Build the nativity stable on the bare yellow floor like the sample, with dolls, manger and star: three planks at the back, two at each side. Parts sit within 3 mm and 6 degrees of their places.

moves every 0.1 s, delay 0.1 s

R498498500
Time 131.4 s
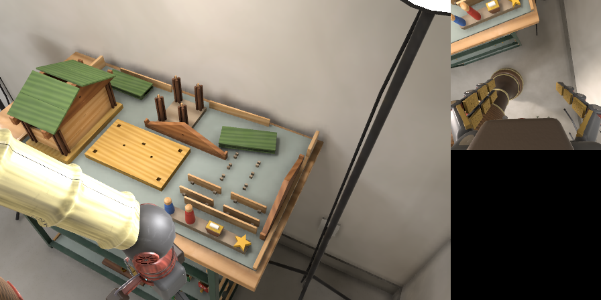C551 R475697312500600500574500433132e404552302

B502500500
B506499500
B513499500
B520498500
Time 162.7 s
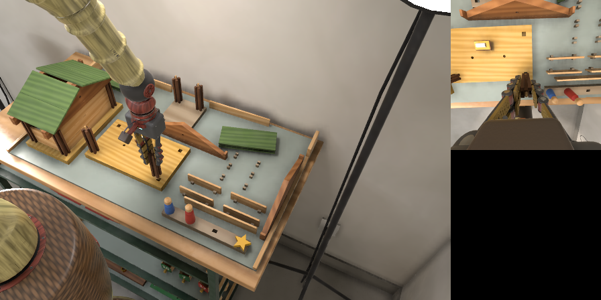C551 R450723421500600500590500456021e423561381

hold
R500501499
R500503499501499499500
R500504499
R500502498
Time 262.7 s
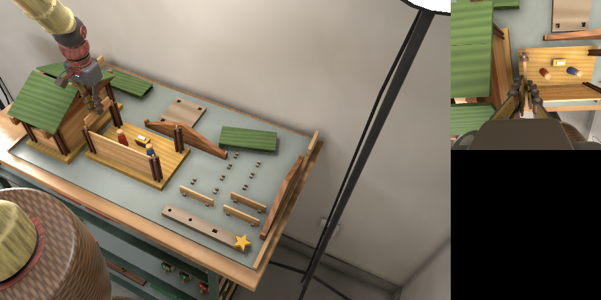C551 R401715463501600501590500456005e394564398

R500503499
hold
hold
hold
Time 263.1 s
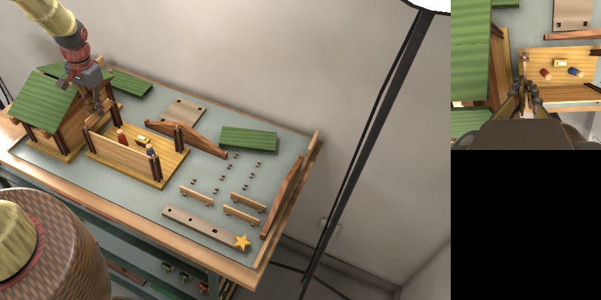C551 R401717463501600501590500456005e394565399

R500506498501500501500
R501516498501500502500
R501527497501500502500
R501531499501500502500
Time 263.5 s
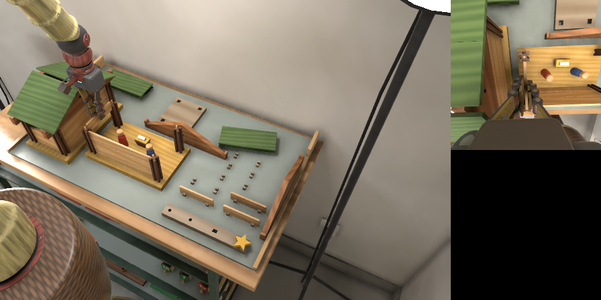C551 R401721463499600501590501456005e395567400

R500535498501500502500
R500534498
R500530498
R499523498
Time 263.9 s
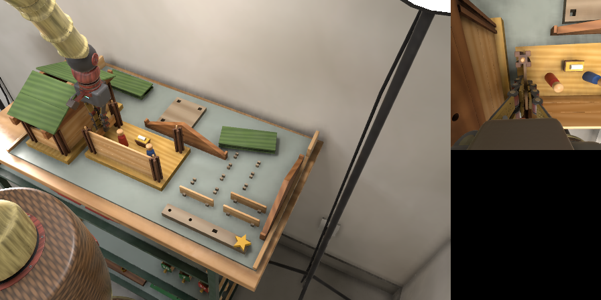C551 R401734463497600502590503456005e397576407

R499514498
R500507498
hold
R500499498
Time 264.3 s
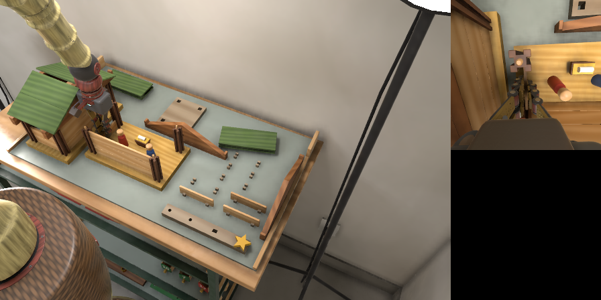C551 R401742463497600503590504456005e397581411

hold
hold
R500498498500500500516
hold
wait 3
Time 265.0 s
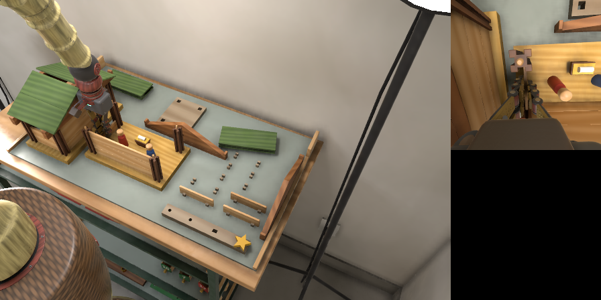C551 R401742463497600503590504456005e397581411

hold
R500498500
hold
hold
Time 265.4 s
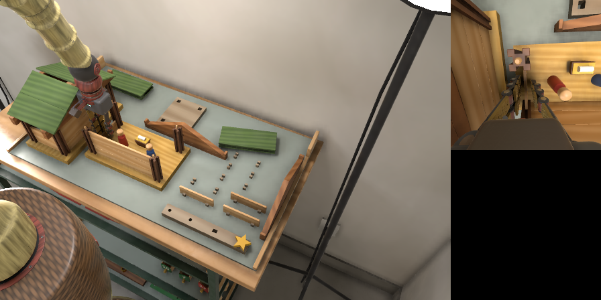C551 R401742463497600502590504456022e397581411

hold
R500491498
R500481498
R501466499
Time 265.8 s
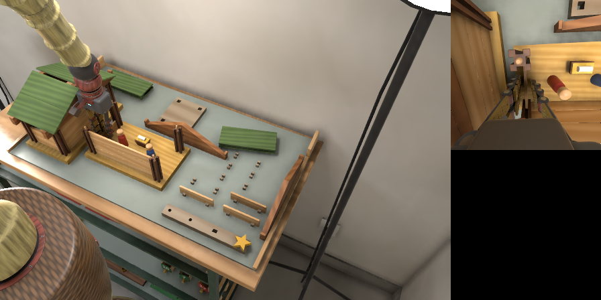C551 R401740463497600503590504456022e397581411

R502454497
R508445494500504500500
R516445487499509500500
R528451479499516500500
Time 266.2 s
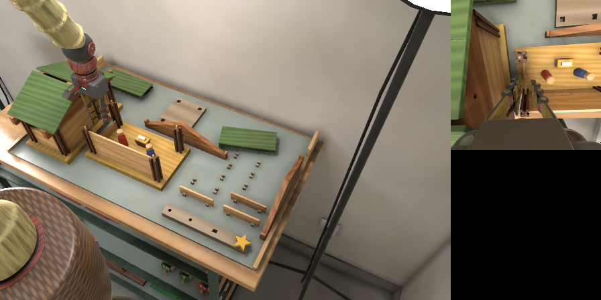C551 R403722462497600503588504453022e397569401

R538460472499522500500
R546474466499526500500
R551486463499529499500
R552496461498530499500
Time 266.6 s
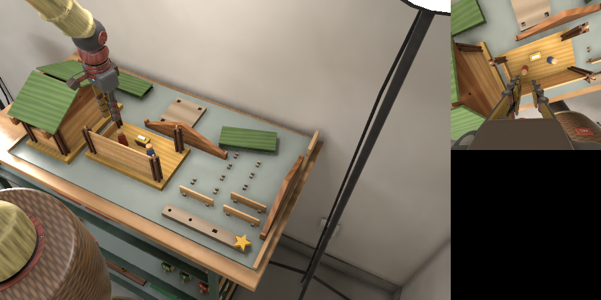C551 R419708450498600504569504428022e402557387

R552499461498530499500
R552500460499530499500
R553500461499530499500
R553505460499530499500
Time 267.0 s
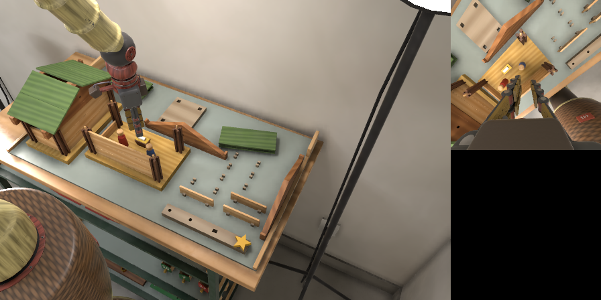C551 R438708437499600503539503408022e411554379

R553513461498530499500
R552526461498530499500
R551537462499530499500
R546545464499527499500
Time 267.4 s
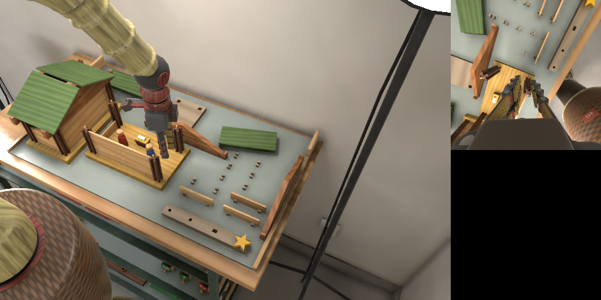C551 R462715420500600501492501400022e423557375

R541545469499523499500
R531542475499518499500
R523536481500514499500
R514526487500509499500
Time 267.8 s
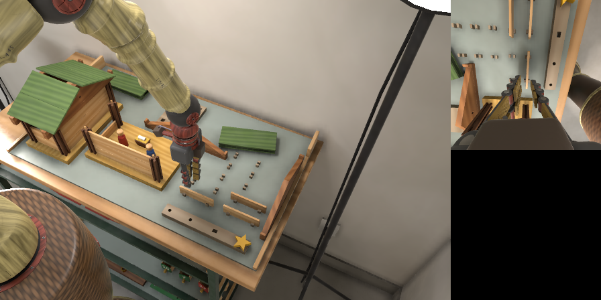C551 R478733409500600501463500407022e440570376

R507516492500505499500
R503506497
R500501499500501499500
hold
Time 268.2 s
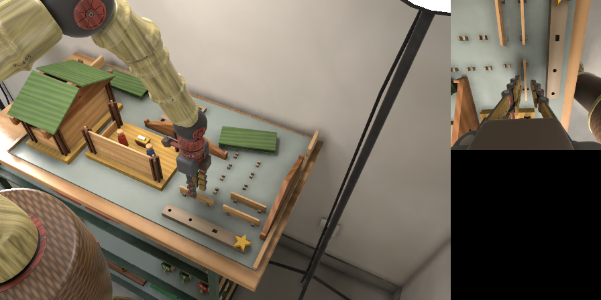C551 R481739406500600501457501410022e446576377

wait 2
R500499499
hold
R500499500
hold
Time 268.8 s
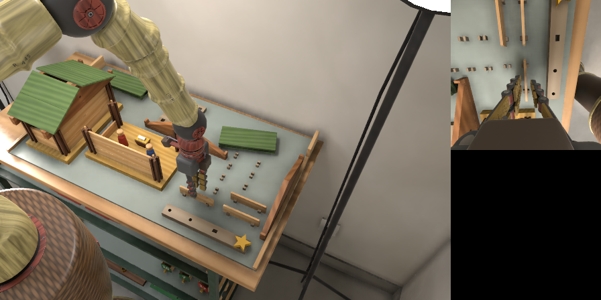C551 R481739406500600501456501410022e446576377

hold
R499499499
hold
R499503499
R499512499
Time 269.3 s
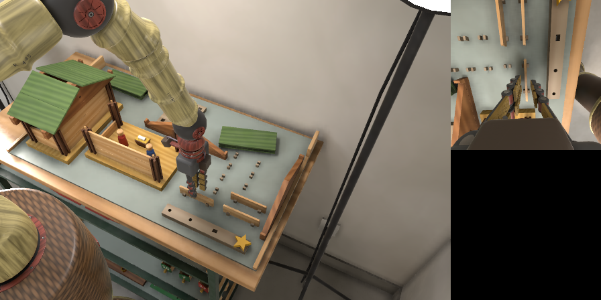C551 R481739406500600501456501410022e446576377

R498518499
R498518498
R499512499
hold
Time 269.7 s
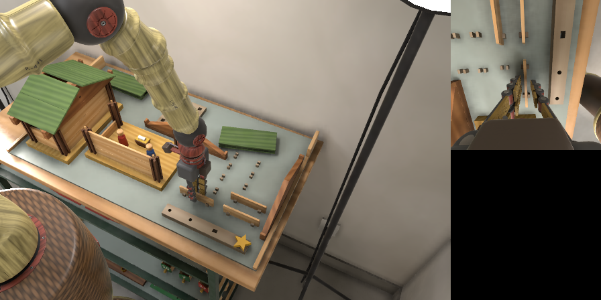C551 R481747406500600500456500410022e449581379

hold
hold
hold
R500499499500500500478
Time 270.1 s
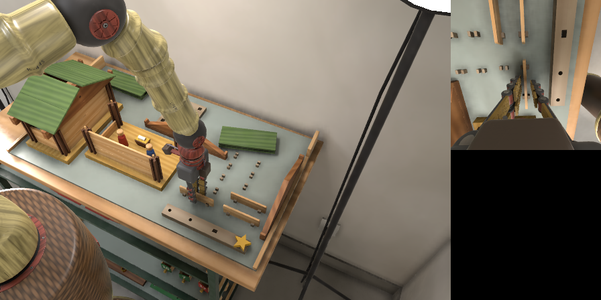C551 R481747406500600501456501410022e449582380

hold
hold
hold
hold
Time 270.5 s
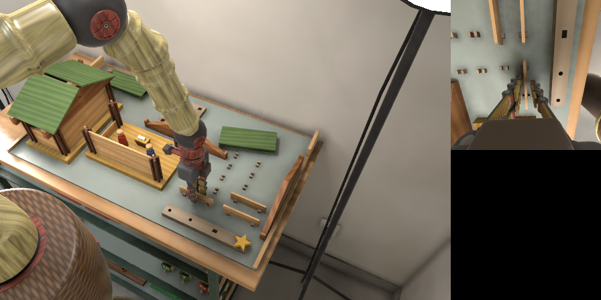C551 R481747406500600500456501410017e449582380

hold
hold
hold
R500497499
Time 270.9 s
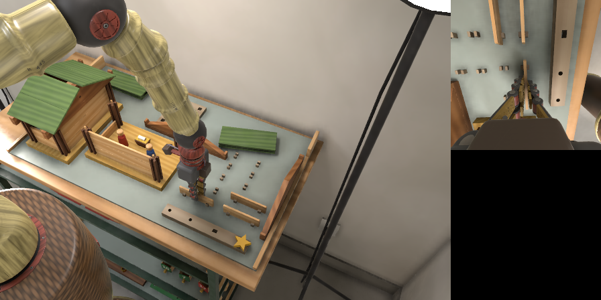C551 R481747406500600500456501410005e449582380

R500491499
R499482499
R499467499
R498454500
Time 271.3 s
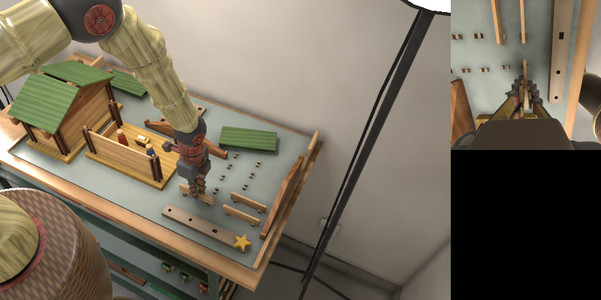C551 R481743406501600501456501410005e448580379

R495445503500498500500
R489443507499494500500
R478442515499488501500
R467444523499482501500
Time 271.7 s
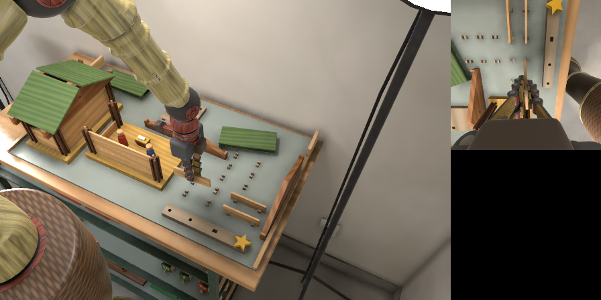C551 R478721408501600501461501408005e437565372

R456453530499476501500
R450464534500472501500
R447478536500470501500
R447488537500469501500
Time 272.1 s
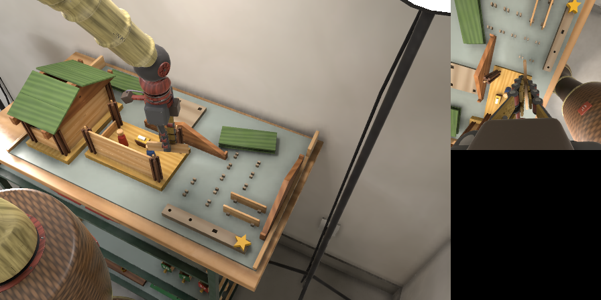C551 R460704421502600500495500400005e421553370

R447496537500470502500
R447499537500470502500
R447499536500470502500
R447499536501470501500
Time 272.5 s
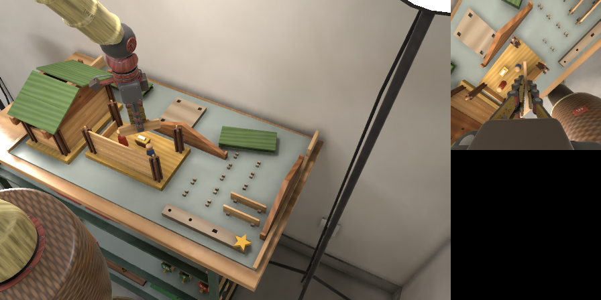C551 R438702436501600499537499407005e410552376

R447499536501470501500
R448499535501470502500
R451499534501472502500
R456502530501475501500
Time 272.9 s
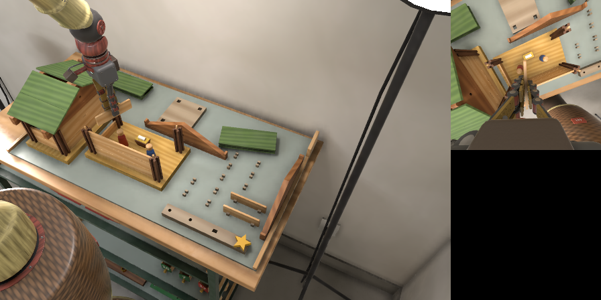C551 R417702451501600500571499430005e401554384

R464509524500479501500
R472516518500483501500
R481520512501489501500
R488520507501493501500
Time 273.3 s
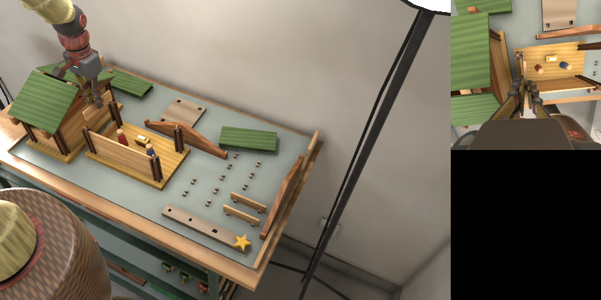C551 R403707462500600500588499452005e395558392

R495515502
R498509499
hold
R500499499
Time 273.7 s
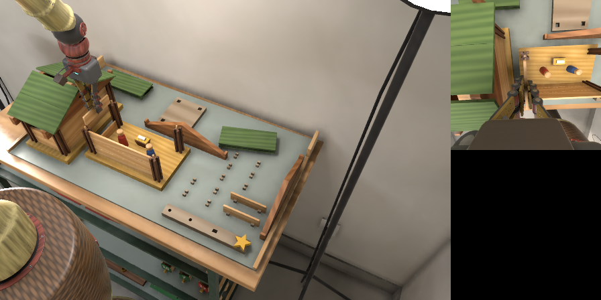C551 R401713463500600500590500456005e394562397

hold
hold
R501500499
R501501499500499499500
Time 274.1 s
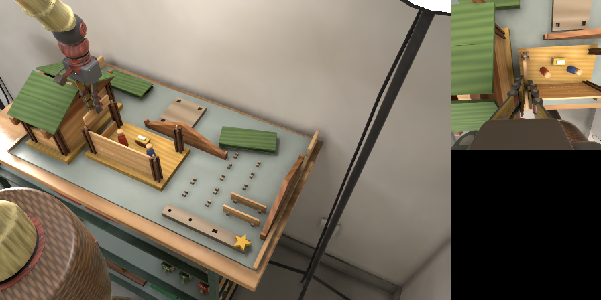C551 R401713463500600500590500456005e394563397

R501502499
hold
hold
hold
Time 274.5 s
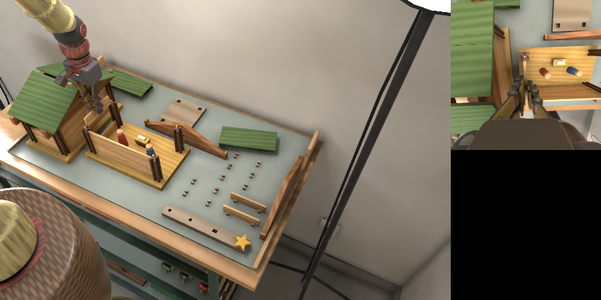C551 R401714463501600500590499456005e394563398

hold
hold
R500498498
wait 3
R500499498
R500500498
R500502498
R500503498
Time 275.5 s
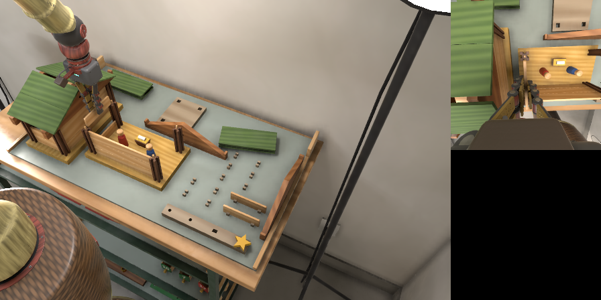C551 R401714463501600500590499456005e394563398

R500503498
R500502498
hold
hold
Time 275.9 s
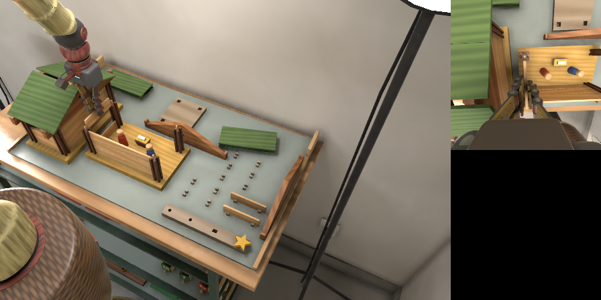C551 R401716463501600500590499456005e394564398

hold
R500506498501501501500
R501515498501501502500
R501526498501500503500
R501530499
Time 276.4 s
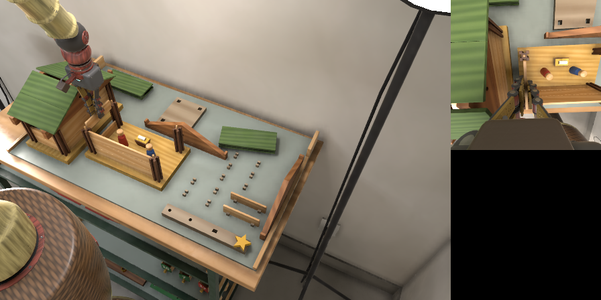C551 R401719463499600501590501456005e395566400

R500528498501500501500
R499521499
R499512498
R500507498
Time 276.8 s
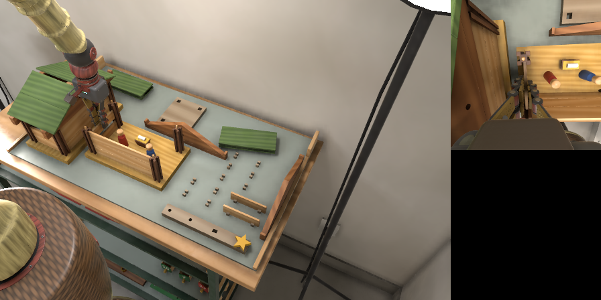C551 R401731463497600501590503456005e396574406

hold
hold
hold
hold
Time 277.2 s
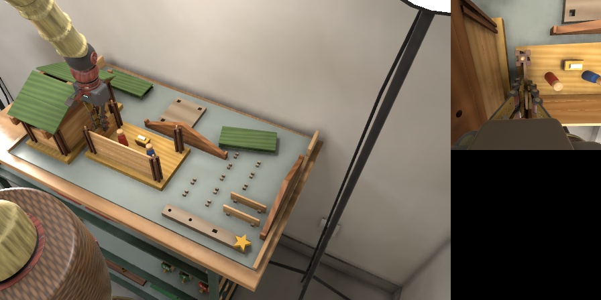C551 R401733463497600502590503456005e397575407

R500498498501500500516
hold
hold
R500498499
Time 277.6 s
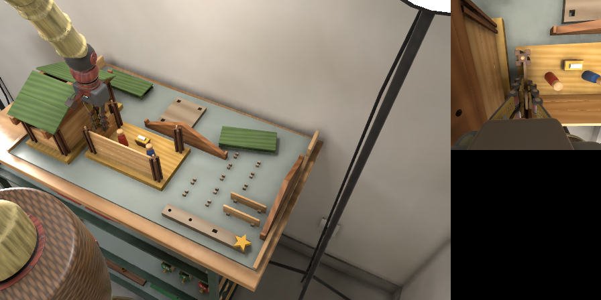C551 R401733463497600502590503456007e397575407

hold
hold
hold
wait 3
R500491498
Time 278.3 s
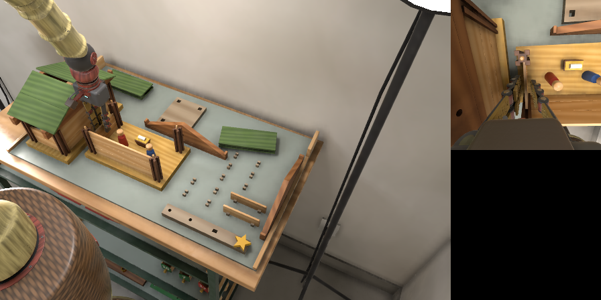C551 R401733463497600502590503456022e397575407

R500483498
R503470497500501500500
R508462494499503500500
R520463490500507500500
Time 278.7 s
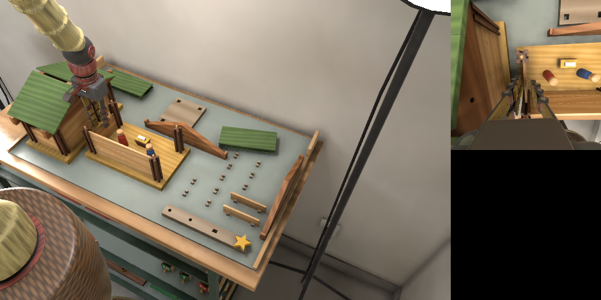C551 R402725462497600502589503455022e396571403

R531473482500512500500
R544485476499517500500
R552494472499520500500
R556500469499521500500
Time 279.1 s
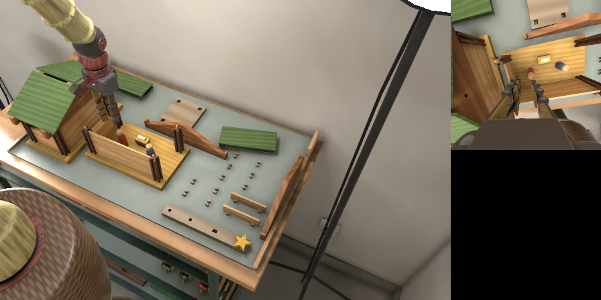C551 R416716455498600502579503439022e402563394

R557500469499521499500
R558499468499522499500
R557500468499522499500
R557500468499522499500
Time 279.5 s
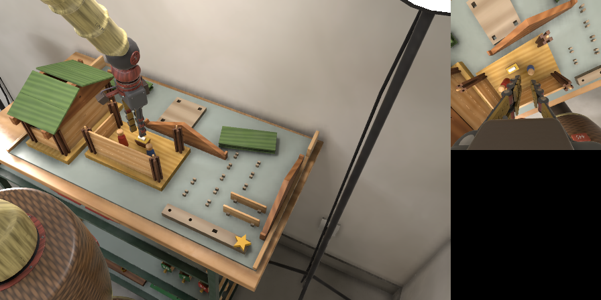C551 R440716443498600503557503418022e414561388

R558500469499522499500
R559500469499522499500
R558501469499522499500
R557500468499522498500
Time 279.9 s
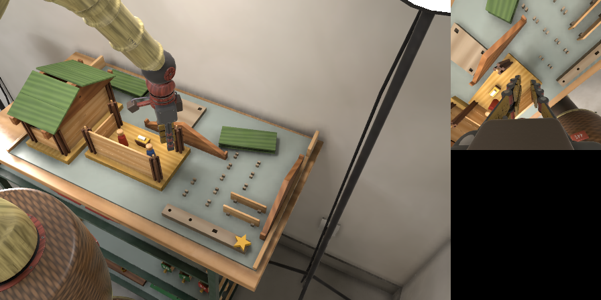C551 R464717430498600502529503404022e426562382

R558499469499522498500
R558500469499522499500
R558501469499522499500
R558505469499522499500
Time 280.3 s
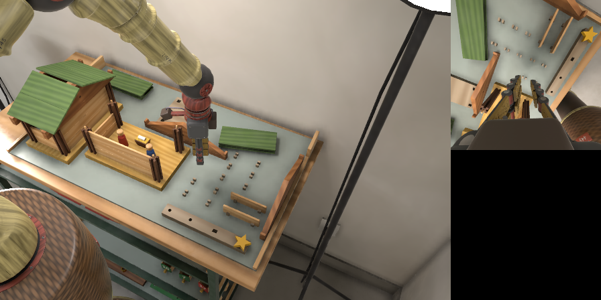C551 R487717418499600502498502400022e438565376

R557511470499521499500
R552524472499519499500
R545535476499517499500
R535539481499514499500
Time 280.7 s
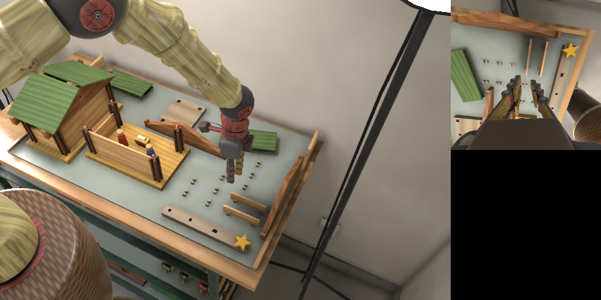C551 R510724406499600501469501405022e452572371

R526536486500511499500
R515526491500507498500
R507516495
R502506498
